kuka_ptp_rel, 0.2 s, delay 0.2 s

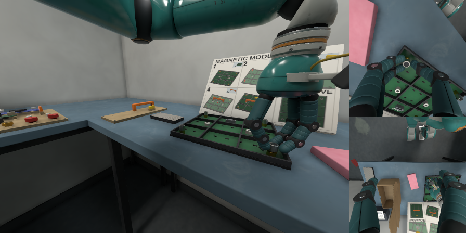R joints 144 77 -63 129 137 -101 2, 290 -150 1085, 0 0 -100, 0 100 0, 126, tips 0 -75 146, 12 74 147, -12 74 147. L joints 115 42 -78 106 -88 86 -147, 440 1 834, 0 0 -100, -55 84 0, 11, tips 0 14 145, 12 -13 146, -12 -13 146. Torso joints 371. Base. Head 33 16. Camera 172 50 941, 81 52 -27, 54 -84 0

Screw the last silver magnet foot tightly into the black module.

L: PTP_REL {A1 0.04, A2 -0.38, A3 0.05, A4 -0.31, A5 -0.04, A6 0.28, A7 24.47}
L: GRIP(17.8)
L: SET_thumb({thumb_x 0.0, thumb_y 1.7, thumb_z 0.0})
